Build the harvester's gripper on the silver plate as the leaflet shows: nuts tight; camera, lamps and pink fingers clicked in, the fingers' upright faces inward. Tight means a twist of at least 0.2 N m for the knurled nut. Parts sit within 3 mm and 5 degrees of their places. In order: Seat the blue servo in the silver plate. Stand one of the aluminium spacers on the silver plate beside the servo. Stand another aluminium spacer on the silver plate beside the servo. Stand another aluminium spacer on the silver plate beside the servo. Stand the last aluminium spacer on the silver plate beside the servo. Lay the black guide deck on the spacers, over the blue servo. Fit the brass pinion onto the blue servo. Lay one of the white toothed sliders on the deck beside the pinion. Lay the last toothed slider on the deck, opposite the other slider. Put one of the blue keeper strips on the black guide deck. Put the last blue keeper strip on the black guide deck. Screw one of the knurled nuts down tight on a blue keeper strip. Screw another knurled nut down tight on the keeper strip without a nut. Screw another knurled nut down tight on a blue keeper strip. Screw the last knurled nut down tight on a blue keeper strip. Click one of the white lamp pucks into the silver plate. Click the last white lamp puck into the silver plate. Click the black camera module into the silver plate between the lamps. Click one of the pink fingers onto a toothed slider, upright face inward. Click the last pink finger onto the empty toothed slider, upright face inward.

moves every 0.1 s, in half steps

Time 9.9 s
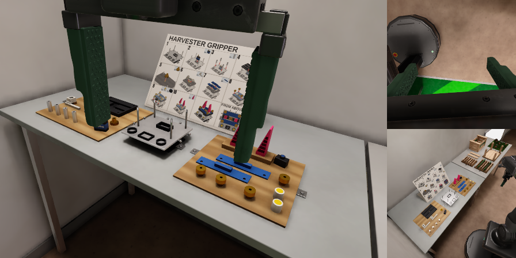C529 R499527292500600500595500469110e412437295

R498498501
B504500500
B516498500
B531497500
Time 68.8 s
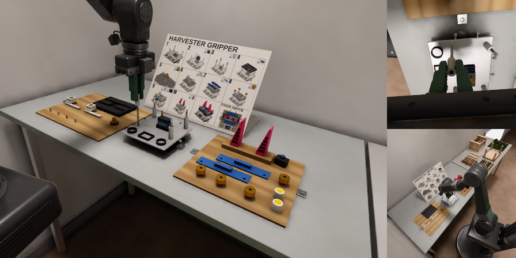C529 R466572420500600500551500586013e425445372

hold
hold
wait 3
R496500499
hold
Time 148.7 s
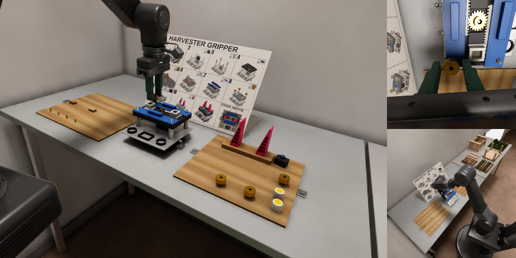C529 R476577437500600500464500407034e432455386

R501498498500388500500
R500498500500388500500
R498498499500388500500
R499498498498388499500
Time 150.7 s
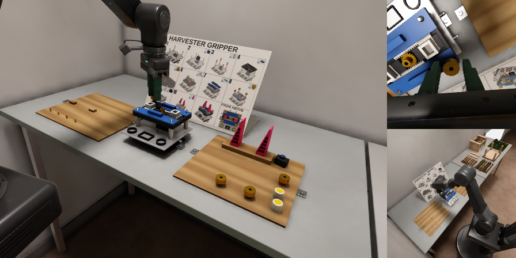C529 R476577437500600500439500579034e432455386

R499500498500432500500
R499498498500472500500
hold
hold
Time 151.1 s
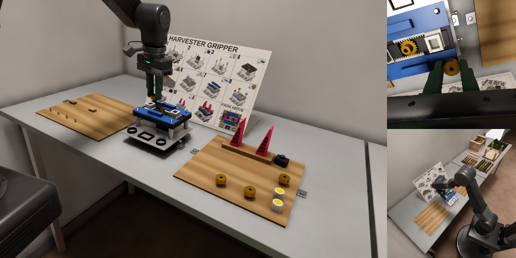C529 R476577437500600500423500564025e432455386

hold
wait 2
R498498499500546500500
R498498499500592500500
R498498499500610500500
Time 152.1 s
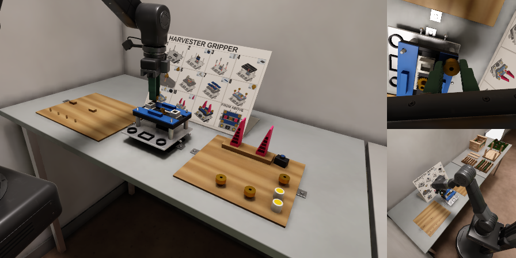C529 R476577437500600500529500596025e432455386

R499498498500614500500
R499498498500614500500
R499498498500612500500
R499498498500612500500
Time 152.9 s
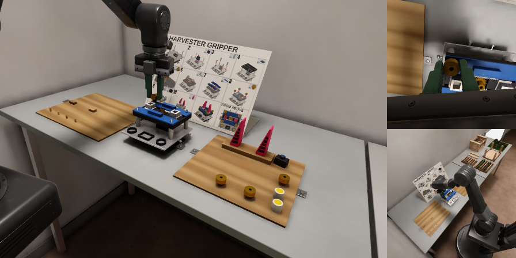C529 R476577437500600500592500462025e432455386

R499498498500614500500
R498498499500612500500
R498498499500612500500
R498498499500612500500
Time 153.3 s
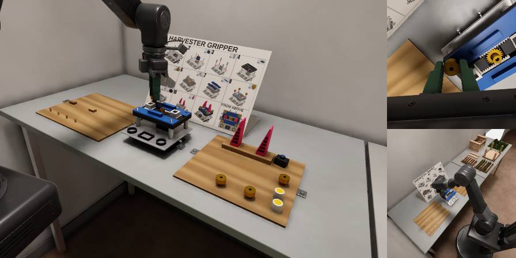C529 R476577437500600500533500406025e432455386

R498498499500612500500
R498498499500612500500
R498498499500612500500
R498498499500614500500
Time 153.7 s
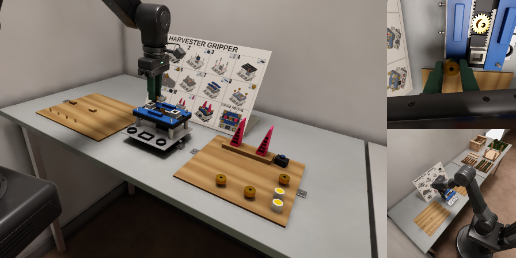C529 R476577437500600500452500412025e432455386

R498498499500614500500
R498498499500612500500
R498498499500612500500
R498498499500612500500
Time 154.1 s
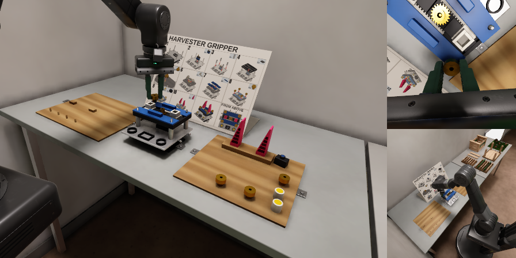C529 R476577437500600500403500477025e432455386

R498498499500604500510
R498498499500566500509
R498498499500526500500
hold
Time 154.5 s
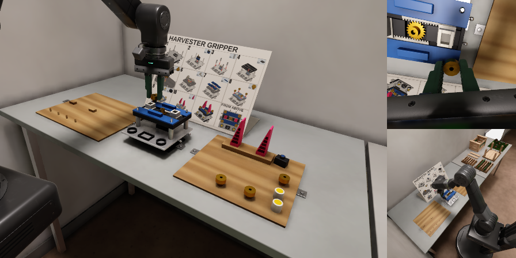C529 R476577437500600500404500527028e432455386

hold
R499498498
R499498498500492500500
R499498498500452500500
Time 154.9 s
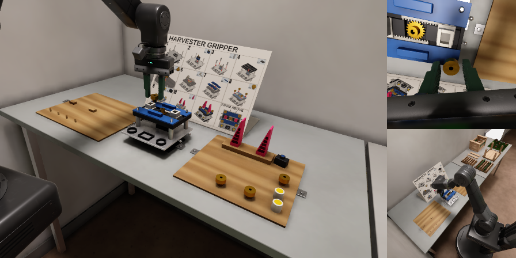C529 R476577437500600500403500525034e432455386

R499498498500412500500
R499498498500392500500
R499498498500388500500
R498498499500388500500
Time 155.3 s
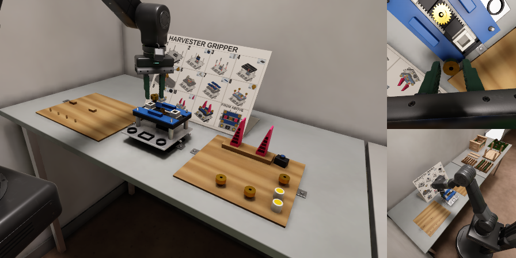C529 R476577437500600500411500454034e432455386

R498500499500388500500
R500500500500388500500
R501498498500388500500
R499498498500388500500
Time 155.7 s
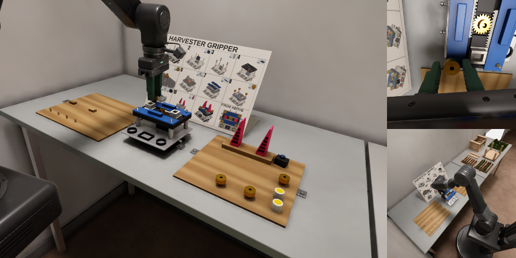C529 R476577437500600500474500403034e432455386

R499498498500388500500
R498498499500388500500
R498498499500388500500
R499498498500388500500
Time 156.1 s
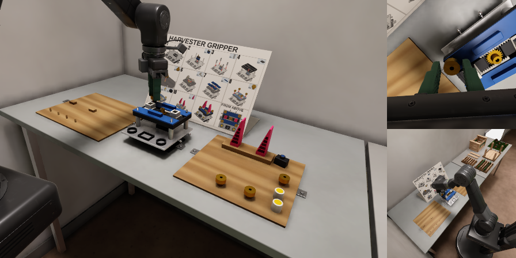C529 R476577437500600500554500416034e432455386

R499500498500388500500
R499500498500388500500
R498498499500388500500
R499498498500388500500
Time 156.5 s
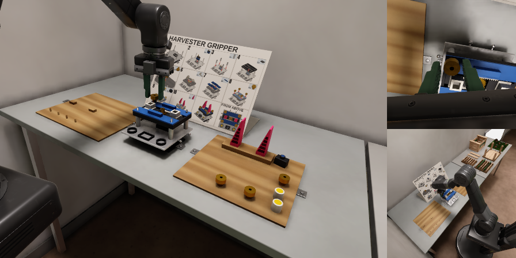C529 R476577437500600500599500484034e432455386

R499498498500388500500
R499498498501388498500
R500498500501388498500
R498498499500388500500
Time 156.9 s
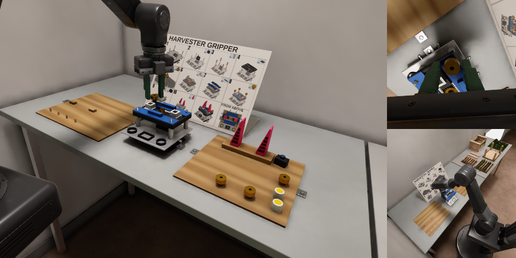C529 R476576437500600501578499562034e432455385

R498500499498388499500
R499500498500388500500
R499498498500388500500
R501498498500388500500
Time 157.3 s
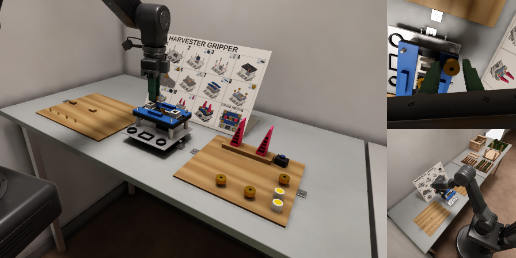C529 R476577437500600500506500600034e432455386

R498498499500388500500
R498498499500388500500
R499498498500394500466
R499500498500432500500
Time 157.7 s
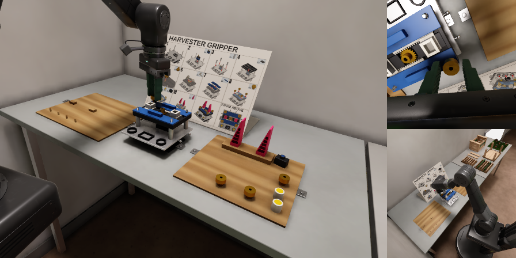C529 R476577437500600500432500573034e432455386

R501500498502472501500
hold
R498498499
hold
hold
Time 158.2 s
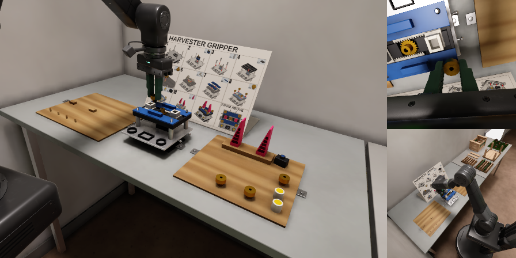C529 R476577437500600500423500564023e432455386

hold
hold
R498498499500546500500
R498498499500594500500
R498498499500612500500
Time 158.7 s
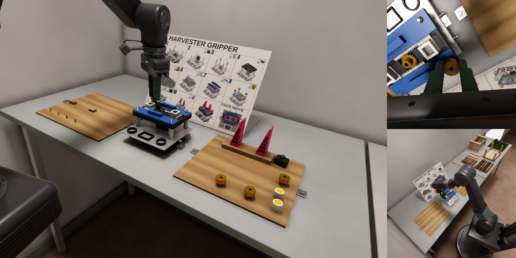C529 R476577437500600500458500591023e432455386

R498498499500612500500
R498498499500612500500
R499498498500612500500
R499498498500612500500
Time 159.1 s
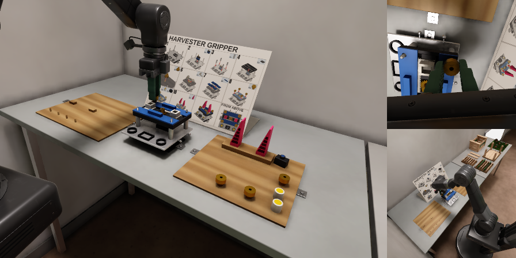C529 R476577437500600500539500592023e432455386

R499498498500612500500
R499498498500612500500
R499498498500614500500
R499498498500614500500
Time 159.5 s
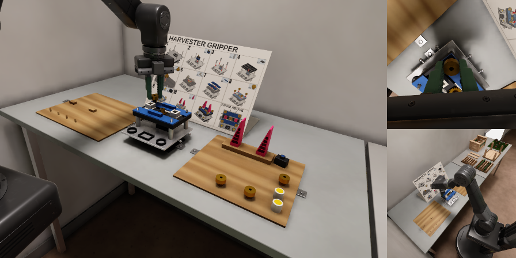C529 R476577437500600500594500533023e432455386

R499498498500612500500
R499498498500612500500
R499498498500612500500
R499498498500612500500
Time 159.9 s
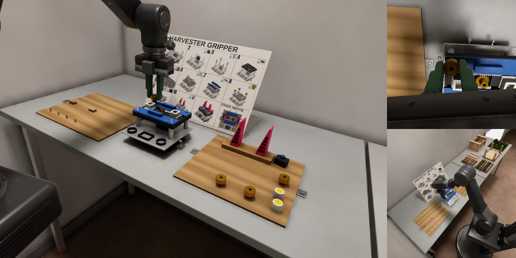C529 R476577437500600500588500452023e432455386

R499496498500612500500
R499496498500614500500
R498496499500614500500
R498496499500612500500
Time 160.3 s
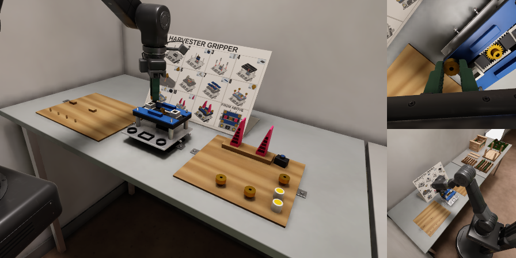C529 R476577437500600500523500403023e432455386

R498496499500612500500
R498496499500612500500
R498496499500612500500
R498496499500614500500
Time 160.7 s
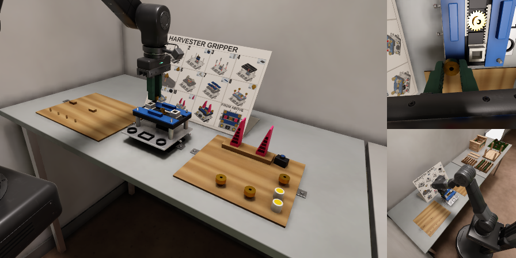C529 R476577437500600500443500418023e432455386

R498496499500614500500
R498496499500612500500
R498496499500612500500
R498496499501612498500
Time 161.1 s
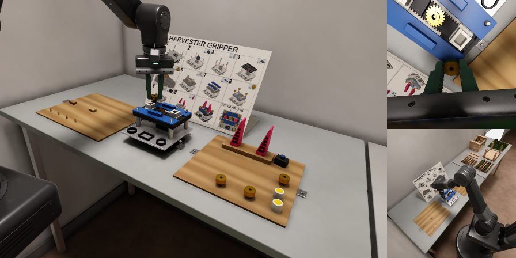C529 R476577437500600500401500487023e432455386

R498496499501604498511
R498496499500566500500
R498496499500526500500
hold
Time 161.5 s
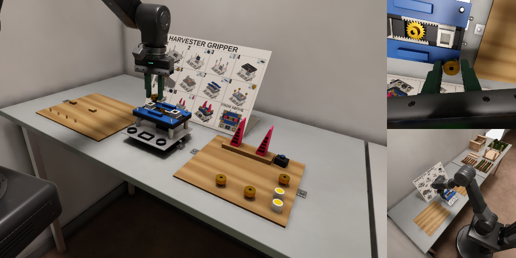C529 R476577437500600500404500527035e432455386

hold
hold
R499500498500492500500
R499500498500452500500
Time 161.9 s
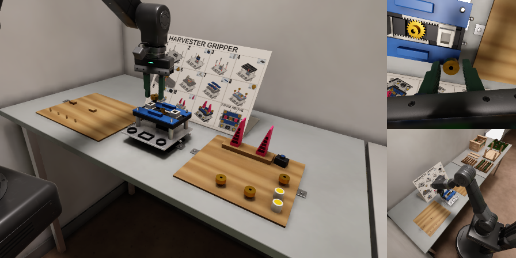C529 R476577437500600500402500521034e432455386

R499498498500412500500
R499498498500392500500
R499498498500388500500
R498500499500388500500
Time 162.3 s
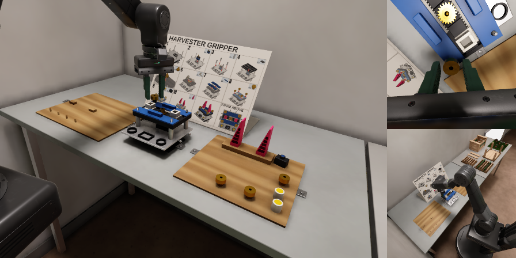C529 R476577437500600500416500445034e432455386

R498498499500388500500
R499498498500388500500
R499498498500388500500
R501500498500388500500
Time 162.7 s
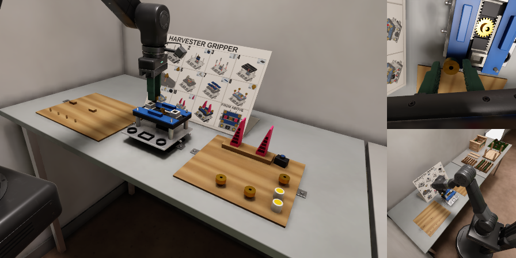C529 R476577437500600500485500401034e432455386

R500498500500388500500
R498498499500388500500
R499498498500388500500
R499498498500388500500
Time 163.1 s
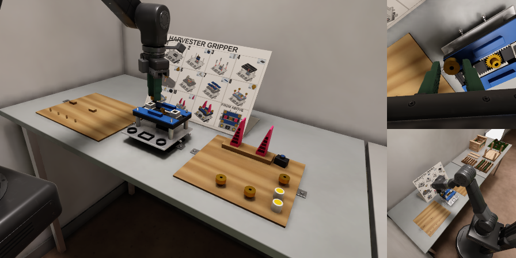C529 R476577437500600500563500422034e432455386

R499498498500388500500
R498500499500388500500
R498500499500388500500
R499498498498388499500
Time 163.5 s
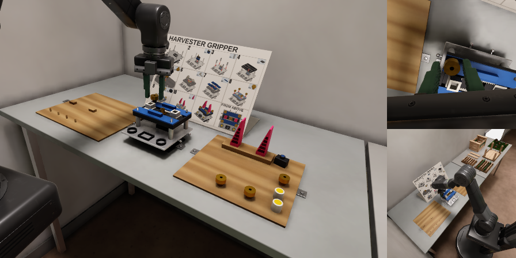C529 R476577437500600500600500494034e432455386

R499498498500388500500
R498498499500388500500
R500498500501388498500
R499498498501388498500
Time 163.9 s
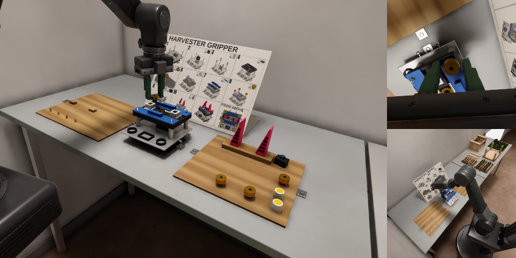C529 R476577437500600500571499570034e432455386

R499498498500388500500
R499498498500388500500
R500500500500388500500
R499500498500388500500
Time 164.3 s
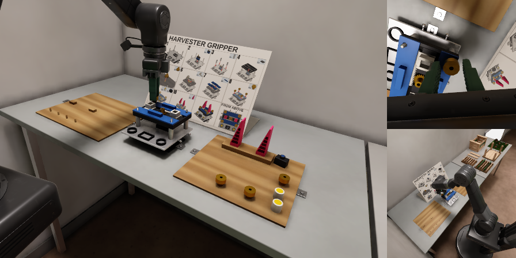C529 R476577437500600500496500600034e432455386

R499498498500388500500
R499498498500388500500
R498498499500396500466
R498498499500432500500
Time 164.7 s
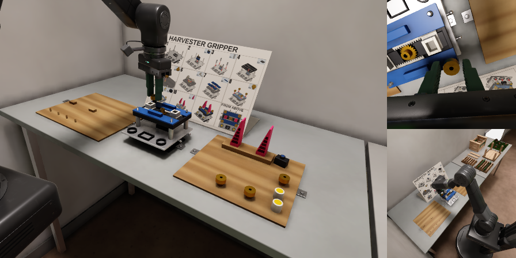C529 R476577437500600500427500569034e432455386

R498498499500472500500
hold
hold
hold
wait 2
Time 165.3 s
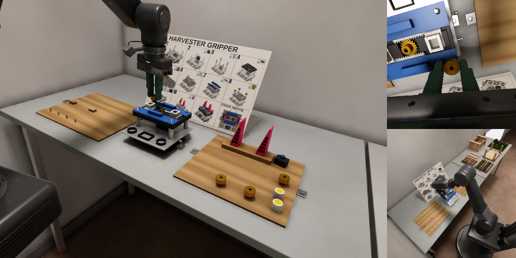C529 R476577437500600500423500564025e432455386

R498500499500544500500
R498500499500588500500
R498500499501606498500
R498500499501608498500
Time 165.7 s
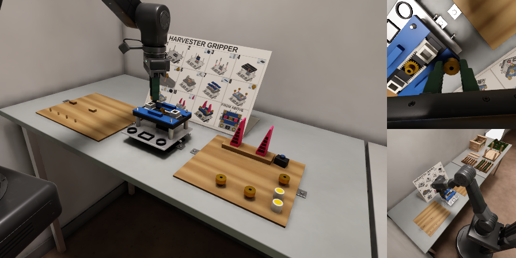C529 R476577437500600500474500597025e432455386

R498500499500608500500
R498500499502608501500
R499498498502608501500
R499498498500608500500
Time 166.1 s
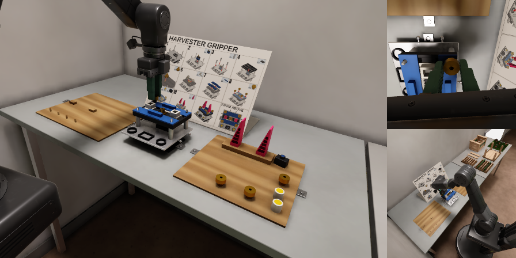C529 R476577437500600500552500586025e432455386

R499498498500608500500
R499498498500606500500
R499498498500592500500
R498498499500572500500
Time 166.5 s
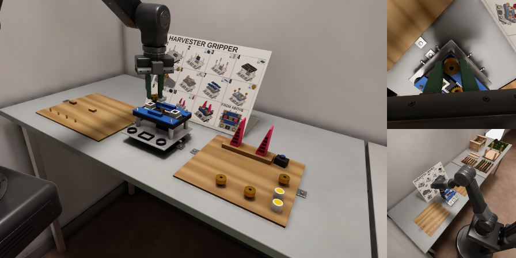C529 R476577437500600500595500531024e432455386

R498498499500548500500
R498498499500530500500
R498498499500524500500
R498498499500522500500
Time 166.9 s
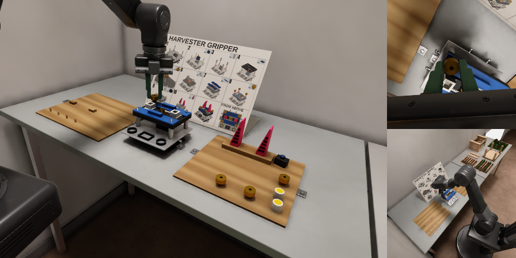C529 R476577437500600500600500509024e432455386

R499498498500522500500
R498498499500500500500
hold
hold
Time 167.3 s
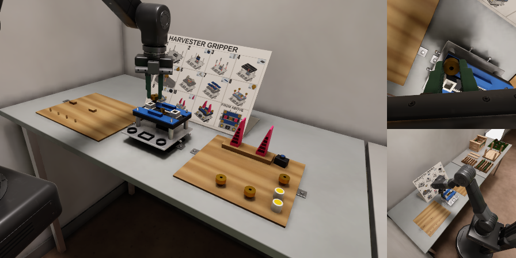C529 R476577437500600500600500506023e432455386

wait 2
R499498498500502500500
R499498498500526500500
R499498498500552500500
R498498499500566500500
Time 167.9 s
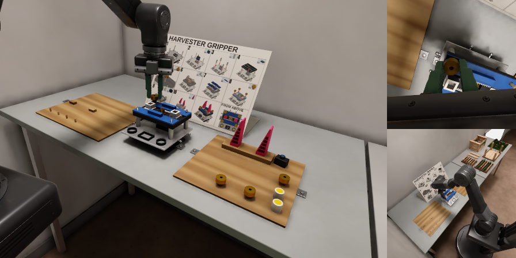C529 R476577437500600500599500489024e432455386

R498498499500568500500
R499498498500568500500
R499498498500568500500
R498498499501568498500
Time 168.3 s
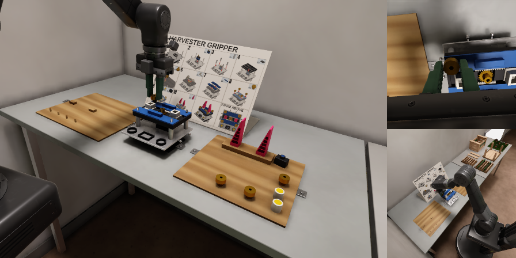C529 R476577437500600500582500443026e432455386

R498498499501568498500
R499498498500566500500
R498498499500560500510
R498500499500540500500
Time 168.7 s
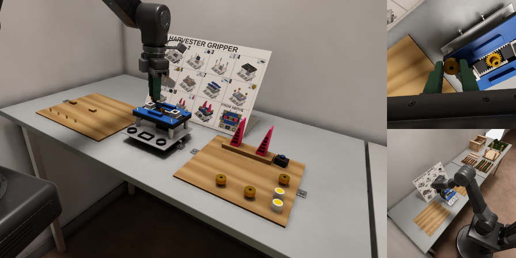C529 R476576437500600499547499412025e432455386

hold
hold
hold
R499498498
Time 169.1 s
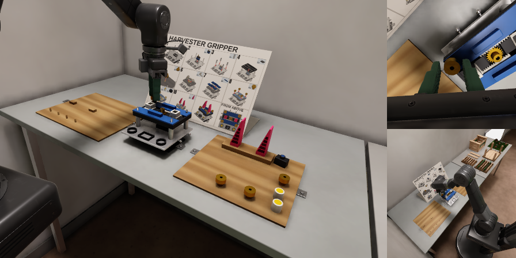C529 R476577437500600499541500409034e432455386

R499498498500496500500
R499498498500470500500
R498498499500440500500
R498498499502426501500
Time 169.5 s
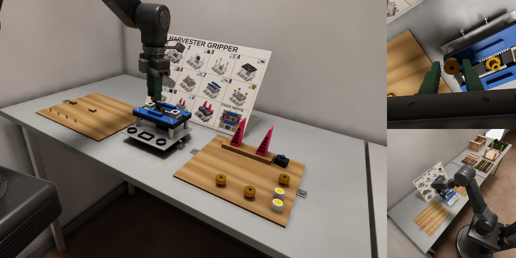C529 R476577437500600500566500425034e432455386

R501498498502424501500
R501498498500426500500
R499498498500430500500
R498500499500456500500
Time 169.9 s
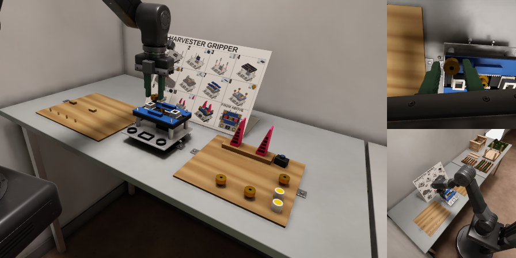C529 R476577437500600500594500467034e432455386

R499498498500484500500
hold
hold
R501482496501500498508
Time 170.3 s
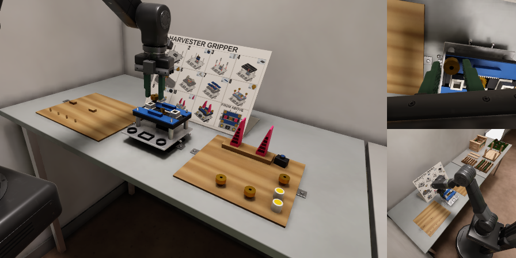C529 R476576437500600500595500470034e432455386

R506468487501496498500
R520468468500486500500
R535478448500476500500
R549490429500466500500
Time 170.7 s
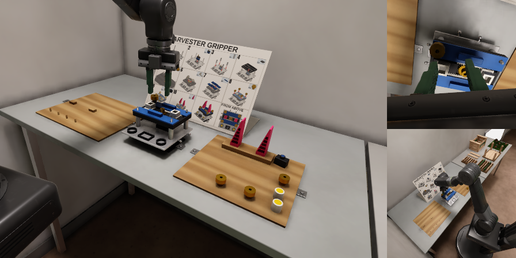C529 R482571429500600500599500483042e432451380

R557500417500460500500
R560508412500458500500
R560514412500456500500
R558518411499454498500
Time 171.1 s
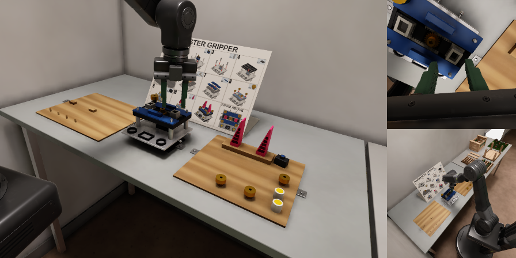C529 R495573411500600501599500515042e439450373

R558520411499452498500
R558522411498452499500
R560524412500454500500
R560528414501454498500
